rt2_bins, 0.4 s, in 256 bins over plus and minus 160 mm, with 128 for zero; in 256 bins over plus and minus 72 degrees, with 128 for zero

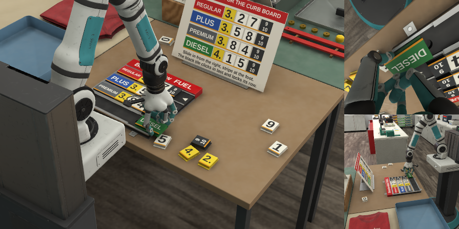R 396 -64 39, 4 -3 -100, 100 -5 4, 51, tips 0 -41 150, -20 7 93, 18 24 148, -17 24 147, 13 4 121. Base. Camera -823 -895 1280, 65 42 -63, 54 -84 0

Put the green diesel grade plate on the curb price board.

0 126 129 126 128 131 130 197 128 128 128 128 128 128 128 128 128 128 128 128 128 128 128 128 128 128
